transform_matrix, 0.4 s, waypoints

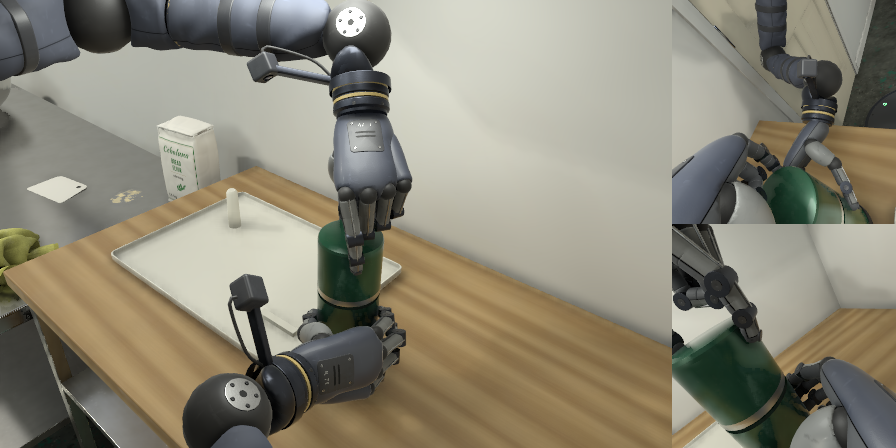R 510 19 104, 55 74 -39, 81 -58 5, 65, tips 21 9 125, 23 89 125, 5 88 125, -12 84 121, -28 84 109. L 514 22 212, 1 1 -100, 50 87 1, 46, tips 15 -3 125, 14 -84 125, 6 -45 63, -10 -43 56, -22 -42 51. Base. Camera 207 -353 533, 52 68 -52, 80 -60 2
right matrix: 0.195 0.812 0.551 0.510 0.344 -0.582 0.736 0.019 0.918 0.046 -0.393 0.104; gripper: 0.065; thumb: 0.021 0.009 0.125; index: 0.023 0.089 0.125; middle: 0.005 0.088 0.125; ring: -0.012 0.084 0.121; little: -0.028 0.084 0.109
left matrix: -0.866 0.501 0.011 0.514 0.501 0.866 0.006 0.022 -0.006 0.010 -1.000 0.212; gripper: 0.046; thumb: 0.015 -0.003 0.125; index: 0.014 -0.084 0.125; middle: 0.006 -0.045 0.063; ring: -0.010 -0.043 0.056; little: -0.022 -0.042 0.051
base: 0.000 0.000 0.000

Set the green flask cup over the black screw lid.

right matrix: 0.209 0.813 0.544 0.510 0.345 -0.582 0.737 0.019 0.915 0.033 -0.402 0.097; gripper: 0.050; thumb: 0.020 0.061 0.108; index: 0.021 0.058 0.121; middle: 0.005 0.070 0.122; ring: -0.012 0.077 0.121
left matrix: -0.261 0.965 0.002 0.512 0.965 0.261 0.002 0.024 0.001 0.003 -1.000 0.209; gripper: 0.031; thumb: 0.016 -0.027 0.124; index: 0.017 -0.061 0.122; middle: 0.006 -0.044 0.064; ring: -0.010 -0.044 0.055; little: -0.021 -0.042 0.051
